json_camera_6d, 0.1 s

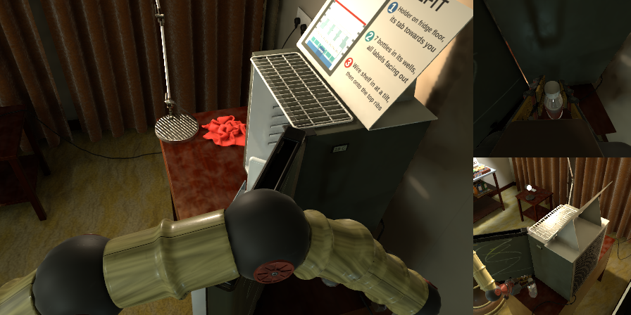R 278 214 956, -19 -17 97, 98 -10 18, 31. Base. Camera 1780, 5 -72 -69
{"arm": {"position": [0.278, 0.214, 0.956], "rotation": [-0.061, -0.980, -0.189, 0.979, -0.096, 0.178], "gripper": 0.031}, "base": [0.000, 0.000, 0.000]}

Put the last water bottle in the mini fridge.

{"arm": {"position": [0.279, 0.209, 0.952], "rotation": [-0.060, -0.979, -0.193, 0.979, -0.096, 0.180], "gripper": 0.020}, "base": [0.000, 0.000, 0.000]}
